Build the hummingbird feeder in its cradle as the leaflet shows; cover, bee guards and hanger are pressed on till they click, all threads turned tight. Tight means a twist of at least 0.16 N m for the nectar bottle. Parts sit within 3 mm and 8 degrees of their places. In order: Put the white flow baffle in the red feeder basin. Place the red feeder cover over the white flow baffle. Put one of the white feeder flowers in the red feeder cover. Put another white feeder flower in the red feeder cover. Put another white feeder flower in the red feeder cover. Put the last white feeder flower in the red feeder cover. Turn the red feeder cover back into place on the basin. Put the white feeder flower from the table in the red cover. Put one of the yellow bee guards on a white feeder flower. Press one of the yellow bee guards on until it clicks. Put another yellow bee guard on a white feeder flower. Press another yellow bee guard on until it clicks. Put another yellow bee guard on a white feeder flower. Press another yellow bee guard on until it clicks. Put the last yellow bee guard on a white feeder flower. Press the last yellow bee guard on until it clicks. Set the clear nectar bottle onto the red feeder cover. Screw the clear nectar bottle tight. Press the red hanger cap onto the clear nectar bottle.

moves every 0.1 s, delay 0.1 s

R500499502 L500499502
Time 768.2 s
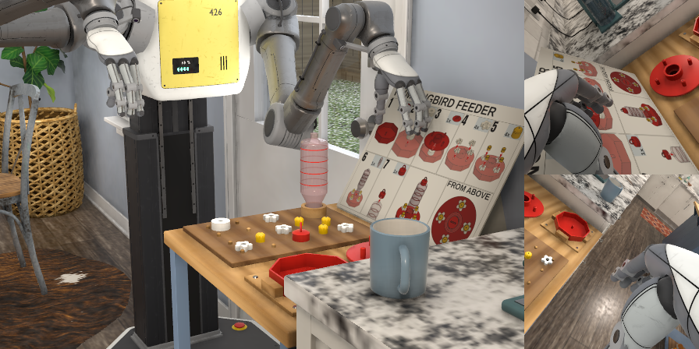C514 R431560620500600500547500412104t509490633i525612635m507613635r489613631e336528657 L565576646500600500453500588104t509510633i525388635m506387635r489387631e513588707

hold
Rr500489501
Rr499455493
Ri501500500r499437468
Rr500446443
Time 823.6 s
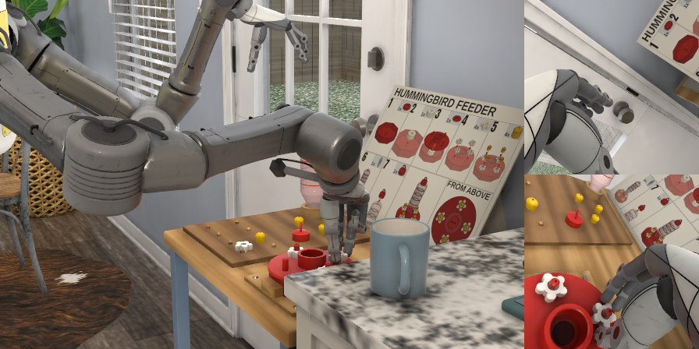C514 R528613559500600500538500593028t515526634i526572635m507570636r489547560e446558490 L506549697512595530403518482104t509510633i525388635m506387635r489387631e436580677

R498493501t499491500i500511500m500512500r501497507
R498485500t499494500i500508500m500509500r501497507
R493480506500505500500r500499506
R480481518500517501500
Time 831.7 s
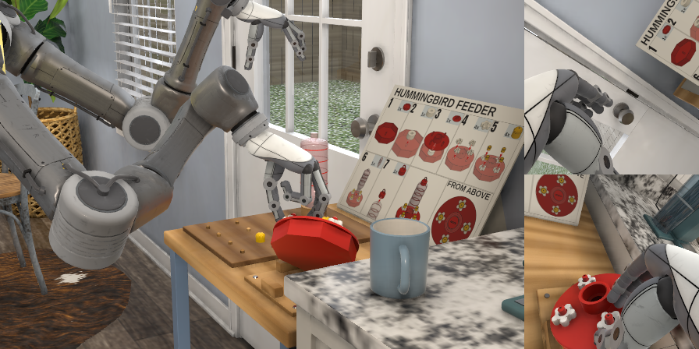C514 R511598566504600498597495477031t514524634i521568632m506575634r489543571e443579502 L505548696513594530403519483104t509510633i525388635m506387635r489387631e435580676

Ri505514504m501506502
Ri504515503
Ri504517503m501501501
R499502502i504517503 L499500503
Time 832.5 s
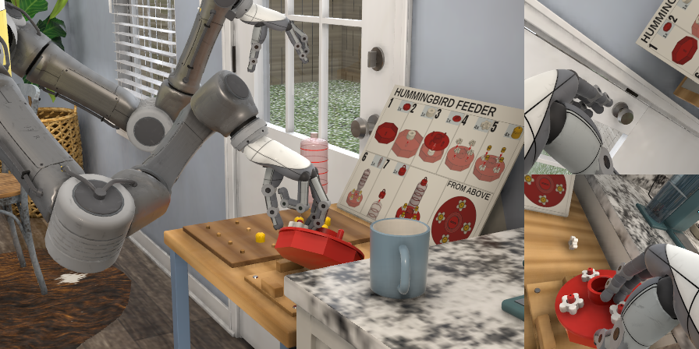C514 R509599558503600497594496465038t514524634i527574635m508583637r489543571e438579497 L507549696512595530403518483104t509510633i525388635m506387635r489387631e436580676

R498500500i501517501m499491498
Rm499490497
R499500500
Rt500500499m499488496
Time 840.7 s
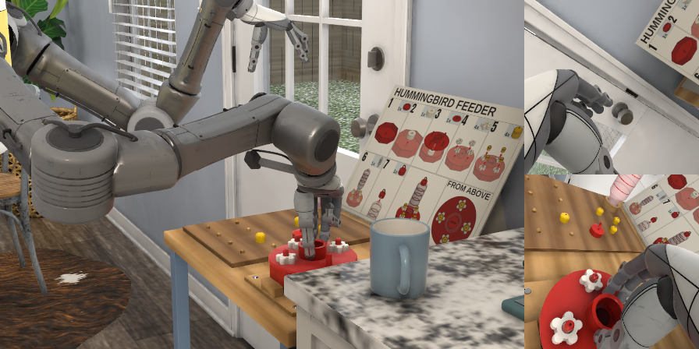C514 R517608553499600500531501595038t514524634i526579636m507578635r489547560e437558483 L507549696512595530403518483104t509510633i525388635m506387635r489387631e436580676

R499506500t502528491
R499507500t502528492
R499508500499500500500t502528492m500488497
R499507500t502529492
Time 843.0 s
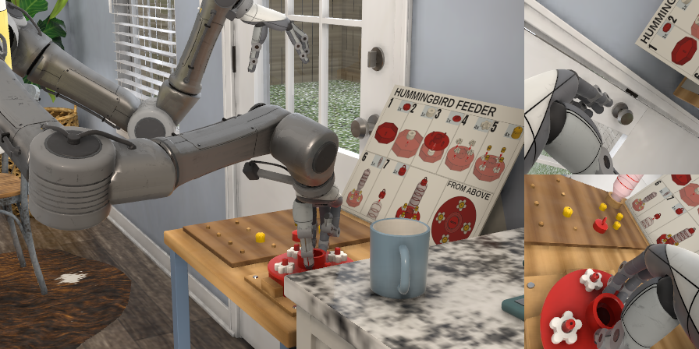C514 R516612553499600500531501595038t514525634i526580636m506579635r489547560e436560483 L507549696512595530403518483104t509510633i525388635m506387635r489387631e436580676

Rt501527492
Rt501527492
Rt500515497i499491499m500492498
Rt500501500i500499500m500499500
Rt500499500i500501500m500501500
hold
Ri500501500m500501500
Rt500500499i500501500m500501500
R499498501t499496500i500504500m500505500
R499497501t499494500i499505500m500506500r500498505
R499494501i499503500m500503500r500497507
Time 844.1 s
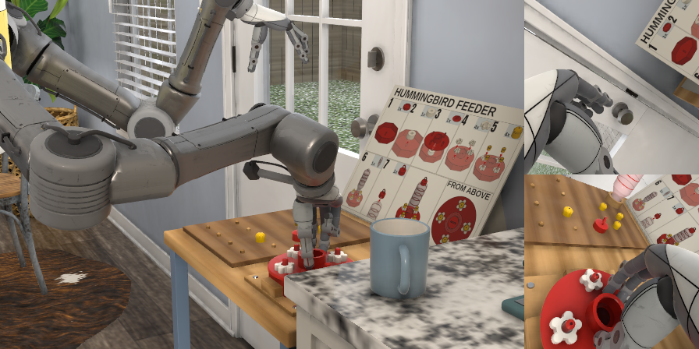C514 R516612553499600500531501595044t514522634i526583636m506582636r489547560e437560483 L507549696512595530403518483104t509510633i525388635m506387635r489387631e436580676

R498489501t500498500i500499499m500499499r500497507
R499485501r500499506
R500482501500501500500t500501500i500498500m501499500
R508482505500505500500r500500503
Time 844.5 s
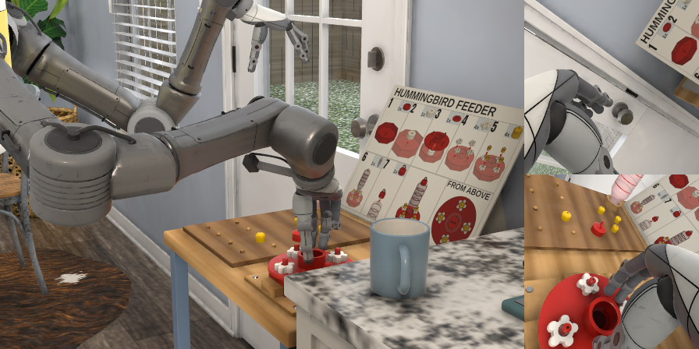C514 R516609553499600500531501595051t513517634i526584635m506584635r489544568e437558483 L507549696512595530403518483104t509510633i525388635m506387635r489387631e436580676

R523485512500513500500
R538491519500518500500
R546497523499520500500
R549501525499520499500
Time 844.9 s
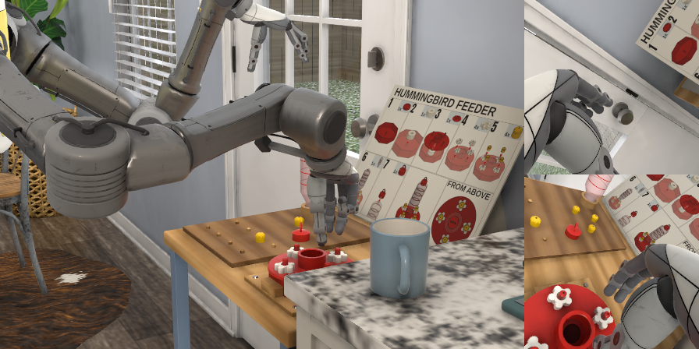C514 R525603557498600500546501589050t513518634i525583636m507584635r489544571e443558488 L507549696512595530403518483104t509510633i525388635m506387635r489387631e436580676

R549503525500520498500
R547507524500520498500
R546512523499521498500
R541518521499521498500
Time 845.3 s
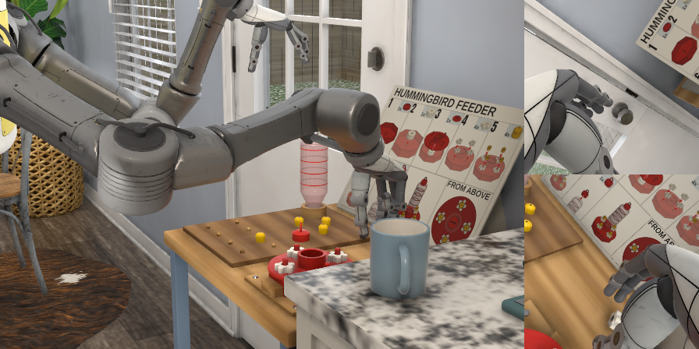C514 R546605568498600500569501572050t513518634i525583636m507584635r489544571e455561504 L507549696512595530403518483104t509510633i525388635m506387635r489387631e436580676

R533524518499521498500
R522526512499519498500e510512532
R510521507499515498500
R503515501499509498500
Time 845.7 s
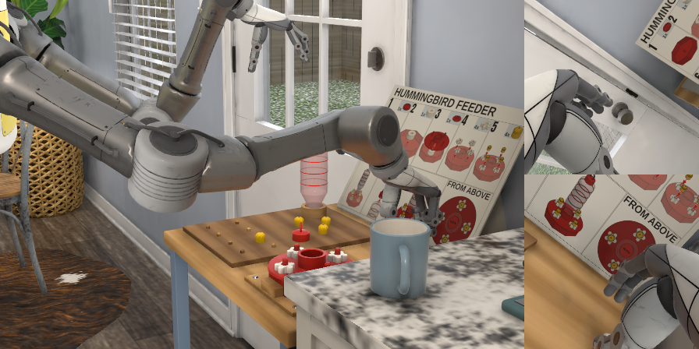C514 R560614575498600500587502549050t513518634i525583636m507584635r489544571e462566520 L507549696512595530403518483104t509510633i525388635m506387635r489387631e436580676

R503511495499504499500
R505507493
R505503493
R504501494
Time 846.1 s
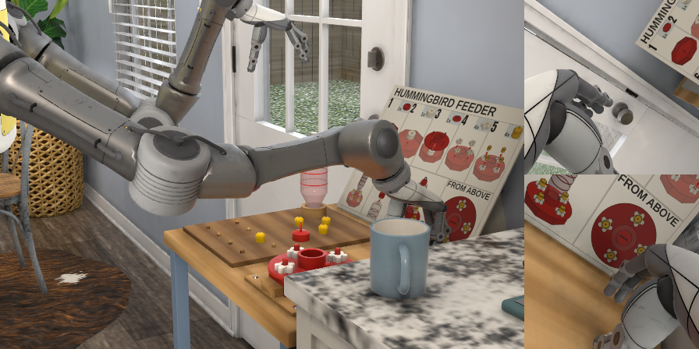C514 R563619574499600499591502542050t513518634i525583636m507584635r489544571e462568523 L507549696512595530403518483104t509510633i525388635m506387635r489387631e436580676

R504499494
R503497495
R502494496
R499492494
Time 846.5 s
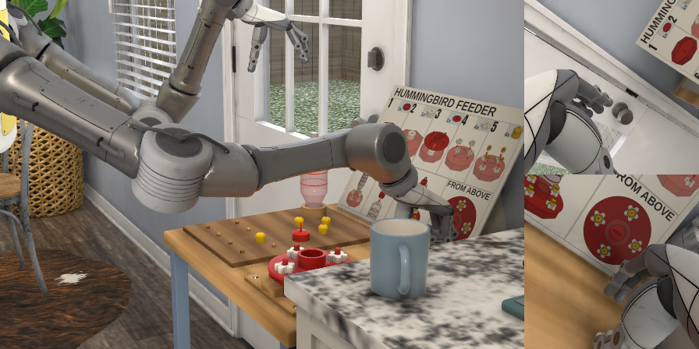C514 R565620571499600499591501542050t513518634i525583636m507584635r489544571e462567524 L507549696512595530403518483104t509510633i525388635m506387635r489387631e436580676

R494491489
R490494484
R488501482
R490505486
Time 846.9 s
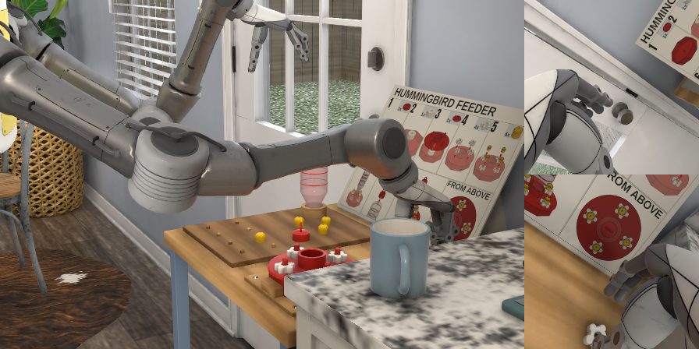C514 R564617567499600499591501542050t513518634i525583636m507584635r489544571e461566519 L507549696512595530403518483104t509510633i525388635m506387635r489387631e436580676

R494504493
hold
hold
hold
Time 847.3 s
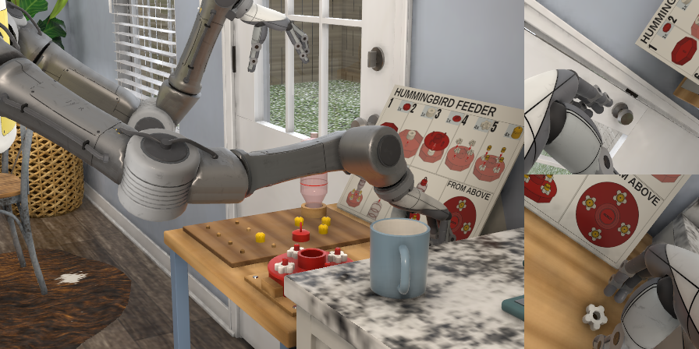C514 R562619563499600499591501542050t513518634i525583636m507584635r489544571e459567516 L507549696512595530403518483104t509510633i525388635m506387635r489387631e436580676

R498502502500506499500t500502500i500497500m500497500
R497505504500511499500t501504500i500495500m500495500
R496508505500513500500i500495500m500495500
R497508503500512500500t501504500i500494500m500495500
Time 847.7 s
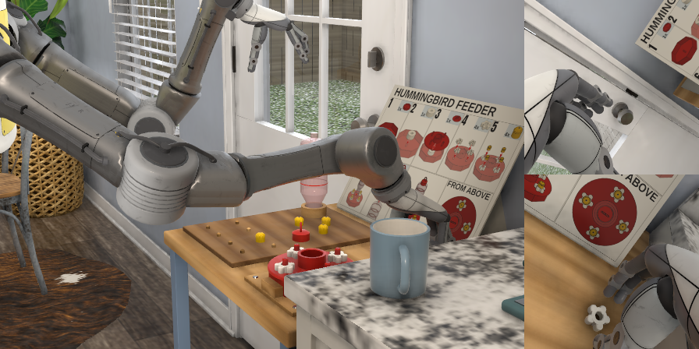C514 R561620563499600500594501535045t513519634i525581636m507582635r489544571e458569516 L507549696512595530403518483104t509510633i525388635m506387635r489387631e436580676

R498506502500509499500t500503500i500494500m500495500
R498504501500505499500t500503501i500494500m500495500
Rt500503501i500494500m500495500
Rt501504500i500494500m500495500
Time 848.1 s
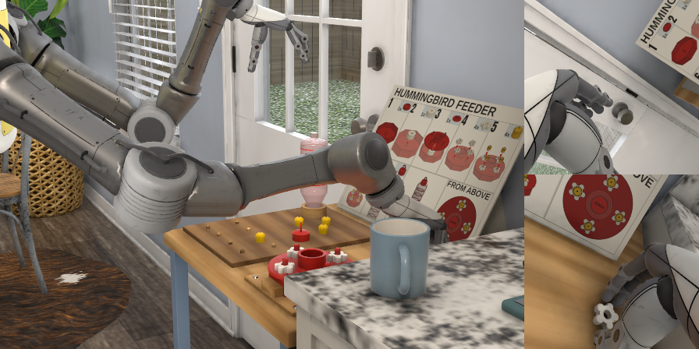C514 R561623564500600500598500522035t514524634i525574636m507575635r489544571e457573518 L507549696512595530403518483104t509510633i525388635m506387635r489387631e436580676

Rt501506500i500494500m500495500
Rt501506500i500494500m500495500
Rt500501500i500499500m500495500
Rt501505499i500497499m500499499
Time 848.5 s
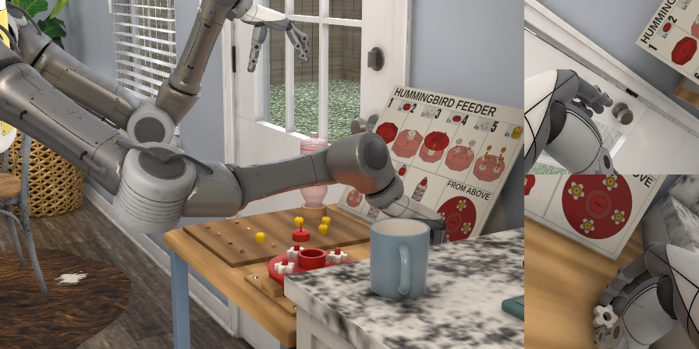C514 R561623564500600500598500522027t514526635i526568636m507570636r489544571e457573518 L507549696512595530403518483104t509510633i525388635m506387635r489387631e436580676

R499499501t501510497i499495498m499497498r500500498
R499493501t502515497i499493498m499496498r500500497
R498485500t501515497m499495498r500500497
R492474497500499500500t501513497m500495498r500500497
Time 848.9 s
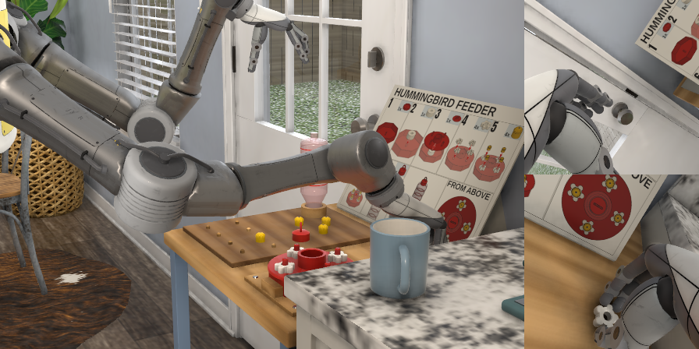C514 R561622564500600500598500522026t515527634i526568636m507569635r489544569e457573518 L507549696512595530403518483104t509510633i525388635m506387635r489387631e436580676

R483467493500498500500t501513497i499492498r500500497
R472468487t501513497r500500497
R463474482500498501500t501513497r500500497e481491464
R458482479500497501500t501513497r500501497e476492461
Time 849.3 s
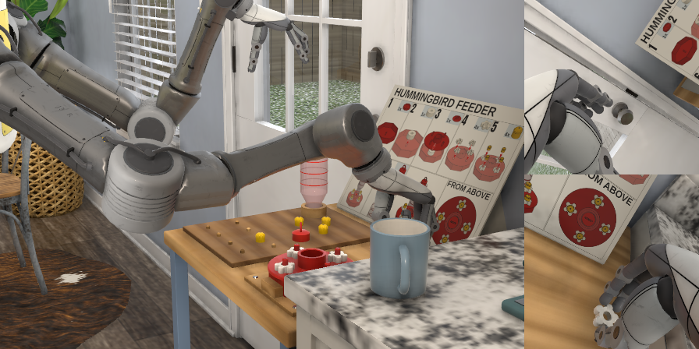C514 R553610560501600500597499524025t515527634i526568636m507569635r489544565e454570509 L507549696512595530403518483104t509510633i525388635m506387635r489387631e436580676

R456487477t501513497r500501497
R454492477500498501500t501513497r500501497
R454494478500498502500t501513497r500501498
R459497481500498502500t501513497
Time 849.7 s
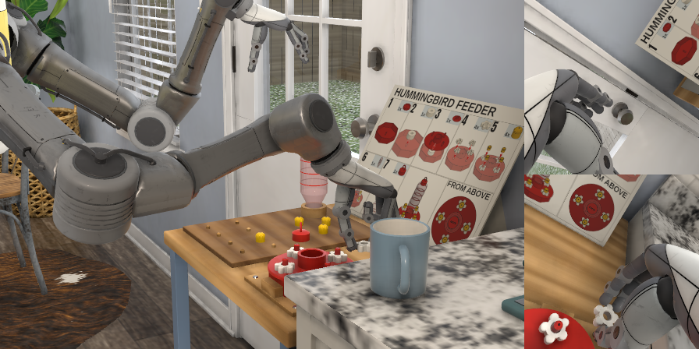C514 R535605550501600500596499527025t515527634i526568636m507569635r489545562e442567492 L507549696512595530403518483104t509510633i525388635m506387635r489387631e436580676

R466498484500498501500t501513497r499502499
R475499488500498501500t501513497
R483499492500498501500t501513497
R491499497t501513497
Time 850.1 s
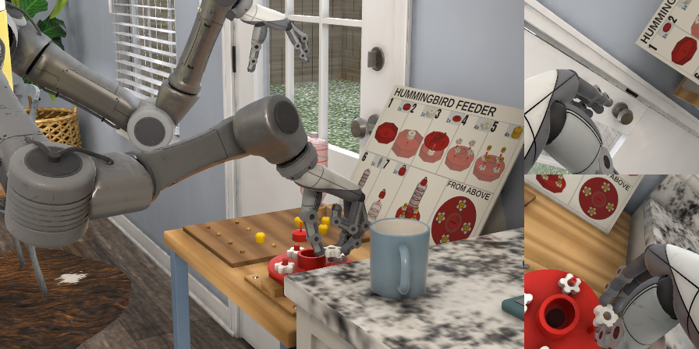C514 R523605543500600500596500529025t515527634i526568636m507569635r489547560e430564481 L507549696512595530403518483104t509510633i525388635m506387635r489387631e436580676

R496499500t501513497
Rt501513497
Rt501513497i498492497
R499500501t501513497
R500504501t501513497
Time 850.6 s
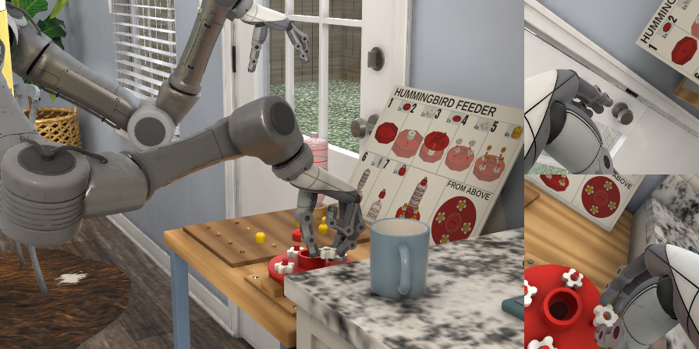C514 R522605542500600500596500530025t515527634i526568636m507569635r488547560e429563479 L507549696512595530403518483104t509510633i525388635m506387635r489387631e436580676

R500508501t501513497
R499509501t501513497i499492498
R499509501t501513497
R499508501t500513497
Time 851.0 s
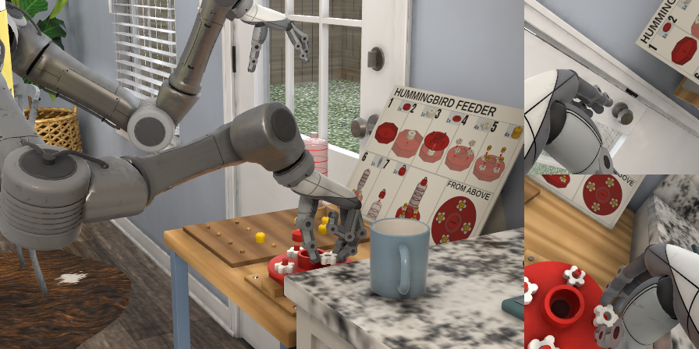C514 R522608542500600500595500530025t515527634i526568636m507569635r488547560e428565480 L507549696512595530403518483104t509510633i525388635m506387635r489387631e436580676

R499508501t500513497
R499507501t500513497
R499507501t500513497
Rt500513497
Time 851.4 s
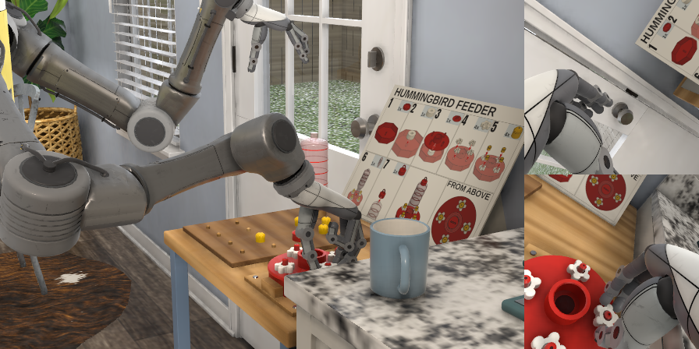C514 R522612542500600500595501530025t515527634i526568636m507569635r488547560e428567481 L507549696512595530403518483104t509510633i525388635m506387635r489387631e436580676

R498501501t500513497
Rt500513497
Rt500513497
Rt500510498i499494498m500496499
R499499501t500503500i500498500m500499500
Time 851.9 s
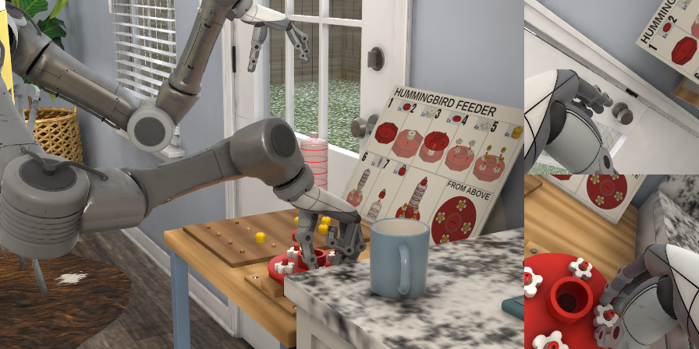C514 R522613543500600500596500530025t515527634i526568636m507569635r488547560e428568481 L507549696512595530403518483104t509510633i525388635m506387635r489387631e436580676

Rt500499500i500501500m500501500
R499498500
Ri500501500m500501500
Rt500499500i500501500m500501500
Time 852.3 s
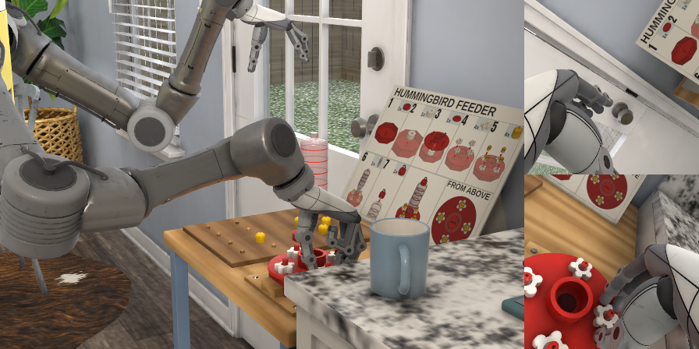C514 R522613542500600500596500530029t514525635i526570636m507571635r488547560e428568481 L507549696512595530403518483104t509510633i525388635m506387635r489387631e436580676

Rt500497500i500503500m500503500
R499498501t499495500i500508500m500505500r500499503
R499496501t500498500m500505500r501497507
R499491501t500501500i500504500r501497507
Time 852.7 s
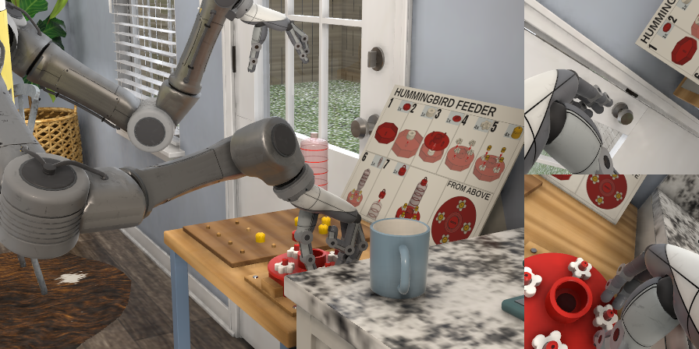C514 R522613542500600500596500530037t514522635i526575636m507574635r489546562e428568481 L507549696512595530403518483104t509510633i525388635m506387635r489387631e436580676

R499486501t501503500r501498507
R499483502
R499482505500499500500r500500503
R500484521500496500500
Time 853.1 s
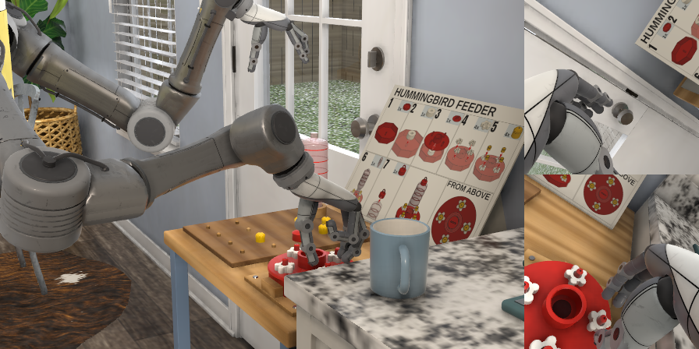C514 R522607543500600500595500530036t514524634i526577636m507577635r490543570e428566480 L507549696512595530403518483104t509510633i525388635m506387635r489387631e436580676

R502488538500494500500
R504493550500493500500
R504496554500492500500
R504498555500492500500
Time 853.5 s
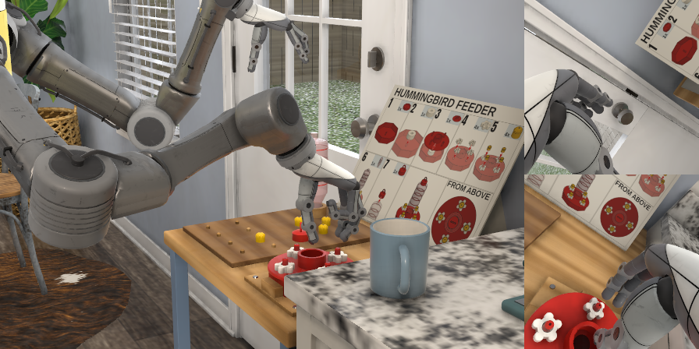C514 R523604559500600500593500538036t514525634i526577636m507577635r489544571e436567486 L507549696512595530403518483104t509510633i525388635m506387635r489387631e436580676

R503499555501492500500
R503500555501493500500
R503501554500493500500
R504503554500492499500e524505537
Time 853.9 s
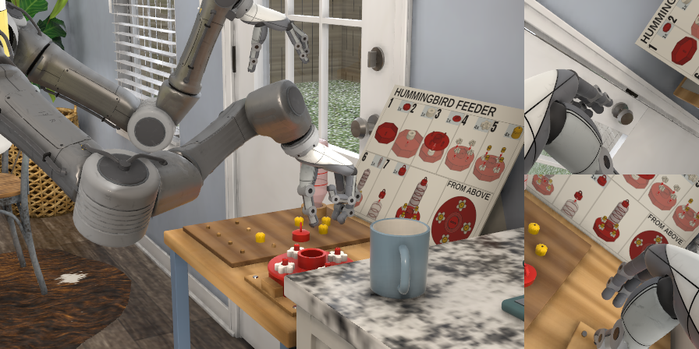C514 R524604582499600500588501548036t514525634i526577636m507577635r489544571e447571500 L507549696512595530403518483104t509510633i525388635m506387635r489387631e436580676

R504504555500492499500
R503507554501493499500
R503510552501493500500
R502514545500492500500
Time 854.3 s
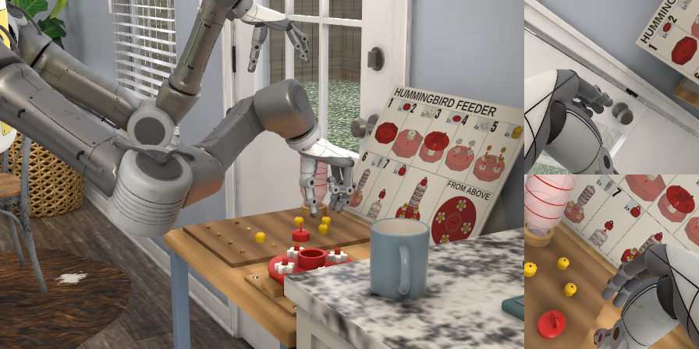C514 R526607604499600500582501557036t514525634i526577636m507577635r489544571e455573516 L507549696512595530403518483104t509510633i525388635m506387635r489387631e436580676

R502517536500492499500
R501517522501494499500
R499515511501496499500
R499508503
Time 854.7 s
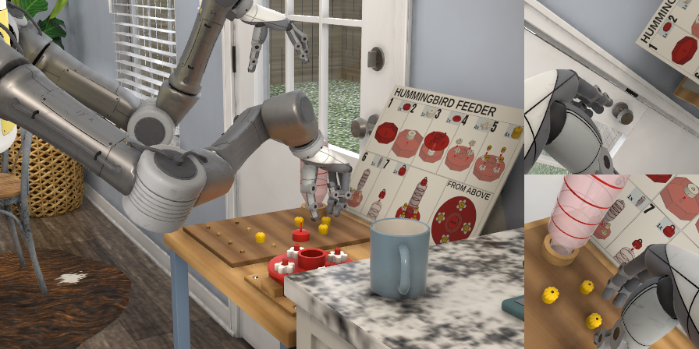C514 R527614617499600500576501565036t514525634i526577636m507577635r489544571e459576528 L507549696512595530403518483104t509510633i525388635m506387635r489387631e436580676

hold
hold
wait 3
R499499499
hold
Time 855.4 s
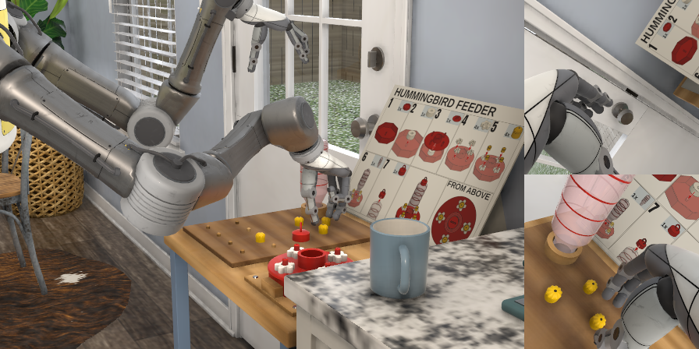C514 R527615618500600500575500566036t514525634i526577636m507577635r489544571e458577529 L507549696512595530403518483104t509510633i525388635m506387635r489387631e436580676

hold
hold
R498506500t501505500i500495500m500496500
R498513500t501506500i500493500m500495500
R498513500t501506500i500493500m500495500
